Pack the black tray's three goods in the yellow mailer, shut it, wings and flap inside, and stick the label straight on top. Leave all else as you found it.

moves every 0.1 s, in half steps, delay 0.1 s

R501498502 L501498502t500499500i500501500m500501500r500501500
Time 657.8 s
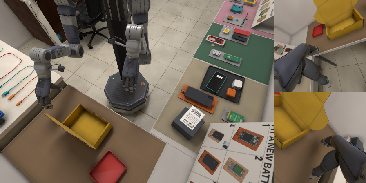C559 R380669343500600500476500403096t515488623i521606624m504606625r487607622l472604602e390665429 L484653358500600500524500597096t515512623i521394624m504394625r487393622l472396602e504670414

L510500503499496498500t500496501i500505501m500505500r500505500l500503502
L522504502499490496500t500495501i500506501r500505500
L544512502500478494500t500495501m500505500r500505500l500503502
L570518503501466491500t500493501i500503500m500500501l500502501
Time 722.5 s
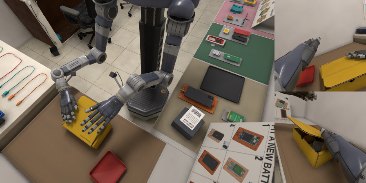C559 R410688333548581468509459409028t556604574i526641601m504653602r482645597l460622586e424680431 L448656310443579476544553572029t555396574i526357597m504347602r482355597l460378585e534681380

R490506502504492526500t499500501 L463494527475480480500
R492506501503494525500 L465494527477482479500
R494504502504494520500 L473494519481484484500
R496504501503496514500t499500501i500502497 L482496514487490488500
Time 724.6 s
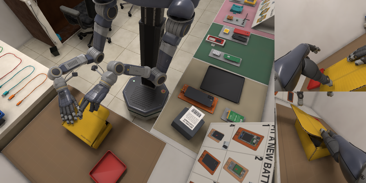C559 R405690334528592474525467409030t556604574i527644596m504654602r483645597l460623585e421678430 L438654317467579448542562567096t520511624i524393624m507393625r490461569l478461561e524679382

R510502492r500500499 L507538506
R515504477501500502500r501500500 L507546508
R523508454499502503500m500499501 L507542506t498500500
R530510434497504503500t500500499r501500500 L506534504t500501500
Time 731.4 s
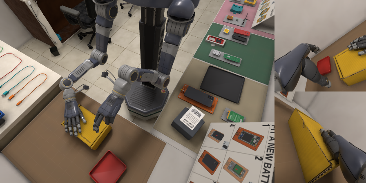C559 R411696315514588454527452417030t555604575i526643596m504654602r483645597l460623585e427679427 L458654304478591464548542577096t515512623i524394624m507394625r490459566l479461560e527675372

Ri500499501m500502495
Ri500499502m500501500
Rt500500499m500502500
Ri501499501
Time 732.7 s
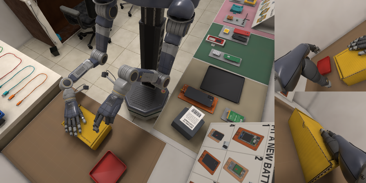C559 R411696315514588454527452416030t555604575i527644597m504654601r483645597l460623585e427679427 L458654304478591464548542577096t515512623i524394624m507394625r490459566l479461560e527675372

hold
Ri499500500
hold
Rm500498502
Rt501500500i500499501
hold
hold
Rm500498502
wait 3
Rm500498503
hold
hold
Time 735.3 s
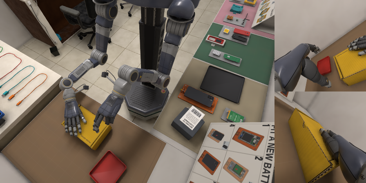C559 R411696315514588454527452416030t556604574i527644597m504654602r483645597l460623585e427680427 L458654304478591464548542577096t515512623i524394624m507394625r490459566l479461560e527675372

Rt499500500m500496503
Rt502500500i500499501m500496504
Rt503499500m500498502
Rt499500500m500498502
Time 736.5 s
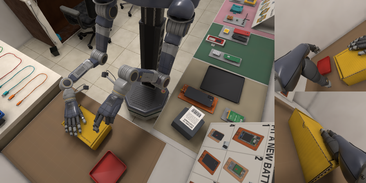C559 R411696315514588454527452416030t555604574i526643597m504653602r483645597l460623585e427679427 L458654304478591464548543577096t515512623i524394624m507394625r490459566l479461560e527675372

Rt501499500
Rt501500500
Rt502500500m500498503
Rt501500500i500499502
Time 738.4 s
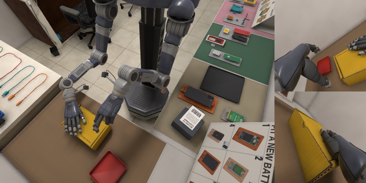C559 R411696315514588454527452416030t554604574i527644597m504653602r483645597l460623585e427679427 L458654304478591464548542577096t515512623i524394624m507394625r490459566l479461560e527675372

R502488510i499500500 L530498501506488515500t500483502i500517502m500512500
R501472514504500499500 L555498502508480527500t500485501i500514501m500512500
R503458518505500496500m500499501 L574498503512472536500t500489500i500510500m500512500
R501450519507500495500m500502498 L585498503513466540500t500489500i500509500m500512500
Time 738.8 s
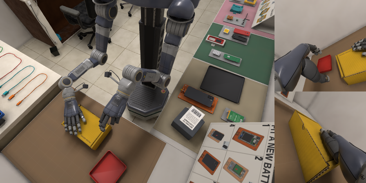C559 R411694317515589456527454415029t555604574i526643597m504651604r483645597l460623585e427680427 L464654304471589465536544582075t515497625i524410626m507405625r490459566l479461560e530678376

R501454519507500497500 L588500504514464542500t500487500i500510500m500512500
R501466513506500498500i501500500 L588502504515464544500t500488500i500510500m500512500
R501478508 L588500504515464544500t500491500i500512500m500512500
R501488504 L588500504514464542500t500491500i500512500m500512500
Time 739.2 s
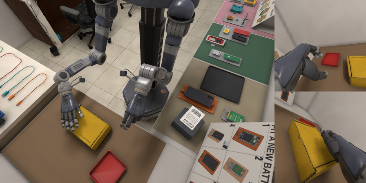C559 R411685320517590460525457413029t555604574i526644597m504653602r483645597l460623585e425678427 L482654305452580464498540592047t515483625i524422626m507420625r490459566l479461560e536685387

L588500504514464542500t500496500i500507500m500505500
L586502505515464544500t500496500i500504500m500505500
L586502507515464544500t500497499i500503499m500502499
L586500507514464542500t501489497i499506498m500506498r500500498l500499498
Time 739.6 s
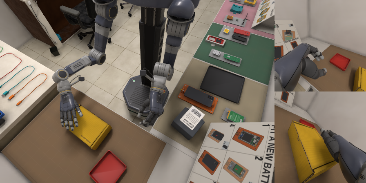C559 R412683321517590461525457413029t555604574i527644597m504653602r483645597l460623585e425678426 L499654305440568458466526590030t515476625i524432626m507430625r490459566l479461560e540689397

L584500506516464541500t500498500i500500499m500502500r500501500l500499500
L584502506517464543500i500498501
L584502506515464544500t499504501r500500501l500500501
L584500506514466542500
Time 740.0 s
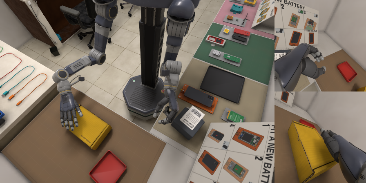C559 R412684321517590461525457413029t555604574i527644597m504653602r483645597l460623585e425678426 L520653306433550445435495576022t515471624i523435625m507434625r490460566l478460559e543690402

L582500506514466542500
L580500507514464542500
L580502507514464542500
L578504512514464542500
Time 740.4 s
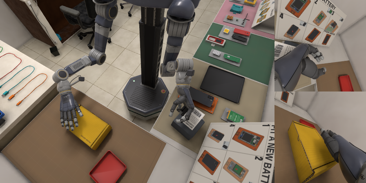C559 R412684321517590461525457413029t555604574i527644597m504653602r483645597l460623585e425678426 L538653306435534432424464554024t515473624i523434626m507434625r490460566l478461560e543690402

L574508518514464542500
L566518532514464542500
L559526546515466544500
L555530553515466544500
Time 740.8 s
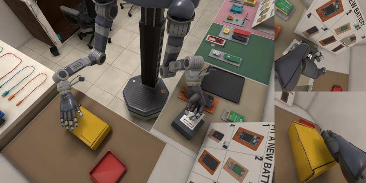C559 R412684321517590461525457413029t555604574i527644597m504653602r483645597l460623585e425678426 L553654309445524420428439531024t515473624i523434626m507434625r490460566l478461560e543690401

L553534554514464542500
L553534554514464542500
L551532553515466544500
L550532551514466542500
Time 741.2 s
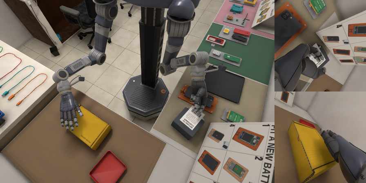C559 R412684321517590461525457413029t555604574i527644597m504653602r483645597l460623585e425678426 L568662321464518408451413502024t515473624i523434626m507434625r490460566l478461560e544691408

L547530548515468537500
L536522537511476528500
L522512524505486519500
L509506512504494509500
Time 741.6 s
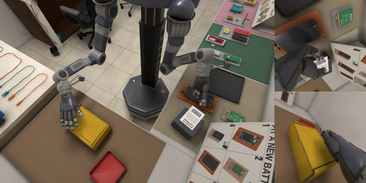C559 R412684321517590461525457413029t555604574i527644597m504653602r483645597l460623585e425678426 L578669331481519404478404485024t515473624i523434626m507434625r490460566l478461560e544691410

hold
hold
hold
hold
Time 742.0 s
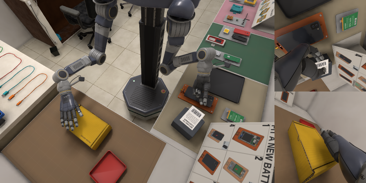C559 R412684321517590461525457413029t555604574i527644597m504653602r483645597l460623585e425678426 L579669332483520403483403483024t515473624i523434626m507434625r490460566l478461560e544691409

L500506500t500497500i500503500m500501500
L496516495t501492499i500505499m500503499r500500498l501500499
L492528490t500497499i500503499m500501499r499500500l501500500
L488534485t500501500i500499499m500501500
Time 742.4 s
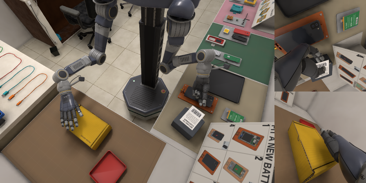C559 R412684321517590461525457413029t555604574i527644597m504653602r483645597l460623585e425678426 L579672331483520403483403483016t515468624i523437625m507435625r490460565l479461559e544691412

L485526482i500498500r500500501
L482516481
L483508483
L484502487
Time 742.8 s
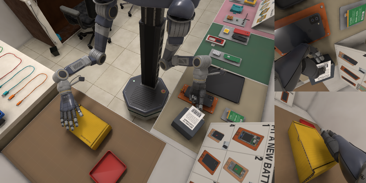C559 R412684321517590461525457413029t555604574i527644597m504653602r483645597l460623585e425678426 L575677327483520403483403483019t515470624i523436625m507436625r490460566l479461560e545690419

L488500492
L494500496
L497500499
hold
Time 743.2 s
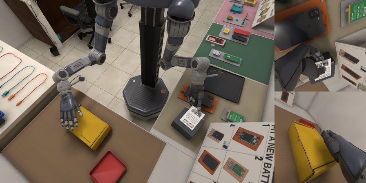C559 R412684321517590461525457413029t555604574i527644597m504653602r483645597l460623585e425678426 L573678325483520403483403483019t515470624i523436625m507436625r490460566l479461560e545691419

L501498502
Lt500497500i500503500m500504500
Lt500496500i500504500
Li500504500m500505500
Lt500497500i500504500m500505500
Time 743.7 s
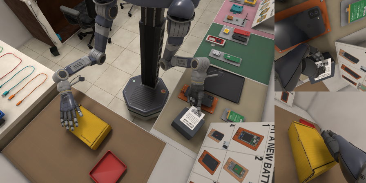C559 R412684321517590461525457413029t555604574i527644597m504653602r483645597l460623585e425678426 L573678325483520403483403483014t515468624i523438625m507439625r490460566l479461560e545691419

Lt500497500i500504500m500505500
Lt500497500i500504500m500505500
Lt500497500i500504500m500505500
Lt500497500i500504500m500505500
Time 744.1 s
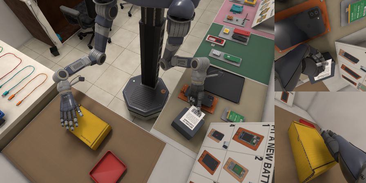C559 R412684321517590461525457413029t555604574i527644597m504653602r483645597l460623585e425678426 L573678325483520403483403483005t515464624i523443625m507445625r490460566l479461560e545691419

Lt500496500i500505500
Li500504500
Lt500497499i500501499m499502499
Lt501491497i499503498m499506497r500500497l500500498
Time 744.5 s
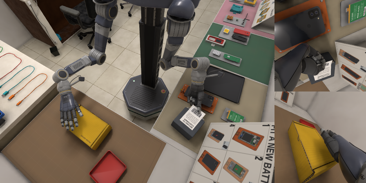C559 R412684321517590461525457413029t555604574i527644597m504653602r483645597l460623585e425678426 L573678325483520403483403483000t515462625i524448626m507448626r490460566l479461560e545691419

Lt501485494i498505497m499508495
Lm499508495r500500497l501500497
Lt501485495i499506498m499509496r500500497
Lt501486495r500500497l501500498
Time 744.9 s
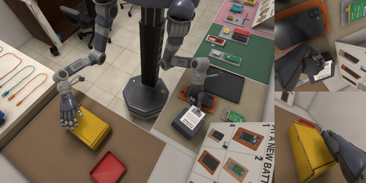C559 R412684321517590461525457413029t555604574i527644597m504653602r483645597l460623585e425678426 L573678324483520403483403483000t515460624i523449624m506449625r490460563l479460557e545691419

Lr500500497l500500498
Lm500509495r500500497l500500498
hold
Lr500499497l500499498
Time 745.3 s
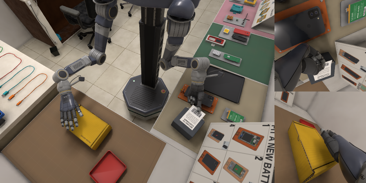C559 R412684321517590461525457413029t555604574i527644597m504653602r483645597l460623585e425678426 L573678325483520403483403483000t515460624i524449625m506449625r490460560l479460555e545691419

hold
R500498506502500499500 L501496502
R500494511504504499500 L500492500r499499499l500499498
R501490519509512496500 L497482499
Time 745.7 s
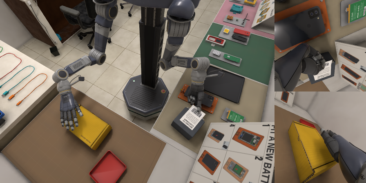C559 R412683321517591461525458413029t555604574i527644597m504653602r483645597l460623585e425678426 L573677325483520403483403483000t515460624i524449625m507450625r490459557l479459552e545691419

R502486532516518496500 L497474497
R502484538517520495500e496504512 L494466496r500498499
R501482540519522495500 L494456496
R502482542521524494500 L490448495
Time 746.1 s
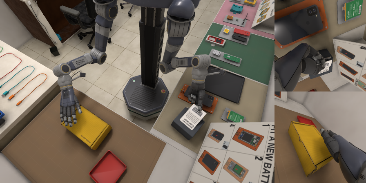C559 R412681328516594470511468406029t555604574i527644597m504653602r483645597l460623585e425679429 L572671324483520403483403483000t516460624i524449625m507450625r490457556l478459551e544691412

R502480544524524495500 L485440495500502500500
R502480542524524495500 L469448493500506500500e499486432
R502480542521524494500 L444466488500512500500
R502482542521524494500 L421486486498516501500
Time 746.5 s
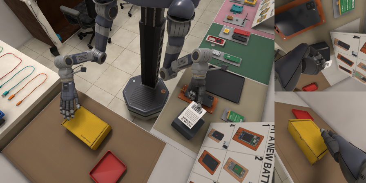C559 R412677338515597483491484402029t555604574i527644597m504653602r483645597l460623585e425679429 L566660322480520404482403483000t516460624i524449625m507450625r490457556l478459551e543688395

R501484540522522496500 L408498485498520501500
R500486532517518495500 L401504483500522500500
R500490522512512497500 L400508481500522500500
R501494513506506500500 L400508481499522503500
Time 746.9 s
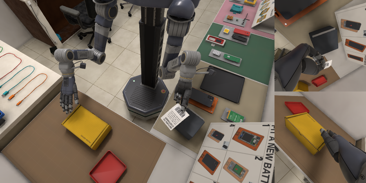C559 R412674346518598494475498403029t555604574i527644597m504653602r483645597l460623585e424678428 L544659318466520408480403487000t516460624i524449625m507450625r490457556l478459551e541688396

L401508483501522502500
R501498504 L401506483500522500500
L400506481498522501500
L400508481499522503500
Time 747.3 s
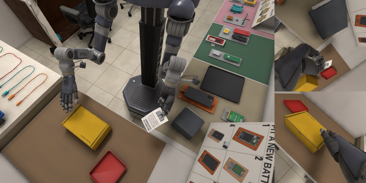C559 R412673347517598496474500404029t555604574i527644597m504653602r483645597l460623585e424678427 L524661314453520414479403489000t516460624i524449625m507450625r490457556l478459551e538688397

L403506482501522502500
L404504484500526500500
L404504486500530500500
L405502488501534502500
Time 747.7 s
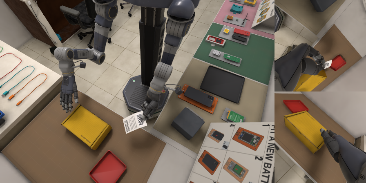C559 R412673347517598496474500403029t555604574i527644597m504653602r483645597l460623585e424678427 L499663309436519425477403494000t516460624i524449625m507450625r490457556l478459551e534687393

L406500490499536503500
L406498490498536501500
L402498491500538500500
L402498491501538502500
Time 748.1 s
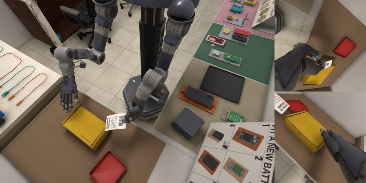C559 R412673347517598496474500403029t555604574i527644597m504653602r483645597l460623585e424678427 L476663307418519445477403500000t516460624i524449625m507450625r490457556l478459551e529683387

L404500490499536503500
L404500490499536503500e475468458
L404498490501536502500
L406498490500536500500
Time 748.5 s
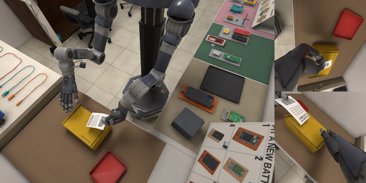C559 R412673347517598496474500403029t555604574i527644597m504653602r483645597l460623585e424678427 L456663306407518467479402506000t516460624i524449625m507450625r490457556l478459551e522677379

L408498489498536501500
L424498491498528501500
L448498494501518502500
L473498498501512502500
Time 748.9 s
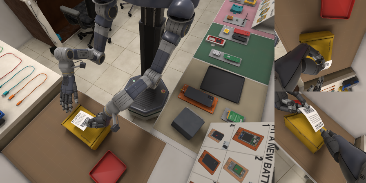C559 R412674347517598496474500403029t555604574i527644597m504653602r483645597l460623585e424678427 L434663304402517493482402511000t516460624i524449625m507450625r490457556l478459551e515667370

hold
L503498501
L503498501
hold
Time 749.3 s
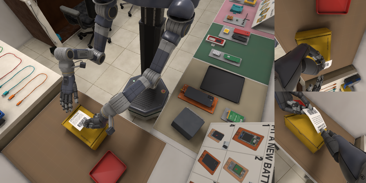C559 R412673347517598496474500403029t555604574i527644597m504653602r483645597l460623585e424678427 L432663304401517497483402512000t516460624i524449625m507450625r490457556l478459551e513665368

hold
hold
R503498501
R504498500
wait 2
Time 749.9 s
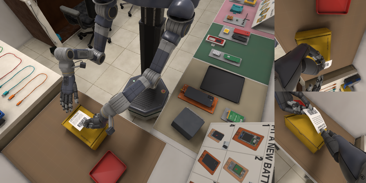C559 R412673347517598496474500403029t555604574i527644597m504653602r483645597l460623585e424678427 L432663304401517497483402512000t516460624i524449625m507450625r490457556l478459551e513665368

hold
R509498496502500499500 L503504501497500497500
R518498491 L504508500494500491500
R531498481503500497500 L504516499490498485500
R543498472503500497500 L506522498486498480500
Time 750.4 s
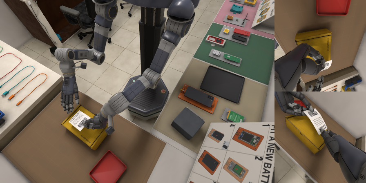C559 R414673346518598497474501403029t555604574i527644597m504653602r483645597l460623585e424677426 L432665304402520496480403514000t516460624i524449625m507450625r490457556l478459551e513665368

R548506470502500499500 L504524500485498478500
R547514471502500499500 L504520500484498476500
R542522475 L503514501484500476500
R533524481 L501510502488500479500
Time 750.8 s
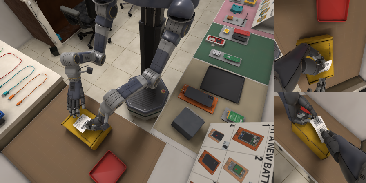C559 R424675340520598499474504404029t555604574i527644597m504653602r483645597l460623585e426676422 L433670303407535492464410524000t516460624i524449625m507450625r490457556l478459551e513665369

R522528489 L499506503489500483500
R511528496 L499504503490500485500
R506528500 L500502504490500487500
R504526500 L498500505493500488500
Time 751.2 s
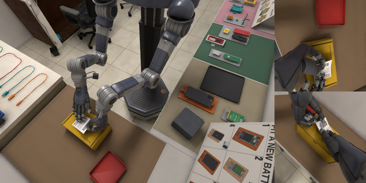C559 R429681336520598499474504404029t555604574i527644597m504653602r483645597l460623585e429678423 L433673303413547488452418532000t516460624i524449625m507450625r490457556l478459551e511663368

R503518501 L499500503494500491500
R501514502 Lt501489496i499504499m499507497
R501512502i499499501r500500501 L498502501499500498500t500496499i500501500m499502499
Rr499500501 Lt500501500i500499500m500499500
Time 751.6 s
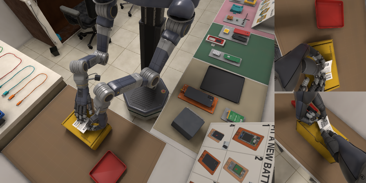C559 R429684336519598497474502404031t555604574i527644596m505655600r483646596l460623585e430680426 L433673303416552486447423535000t516460624i524449625m507449625r490457556l478459551e511662368

Rm499498503r499499502 Lt500502500i500498500m500498500
Rm499497504 L501500502t500503500i500496500m500497500
Rr499499502 Lt500504500i500495500m500496500
Lt500505500i500494500m500491499r500502504l500500503
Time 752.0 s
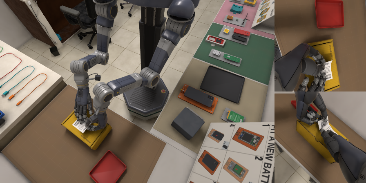C559 R429685336518598496474501404030t555604574i526643597m505655600r483647596l460623585e431680426 L432673304416553486446424536001t516462624i524447625m507447626r490457556l478459551e510662368

Rm499496504r499498502 Lt500503500i500495500m499491499r500501504l500501503
Rm499496504r499498503 Li500497500m499493499r500502507l501502506
Rm499496504r499497503 Li500498500m500499500r500501504l500501503
Rm499496504r498498501 Lm500502500r500500503l500500503
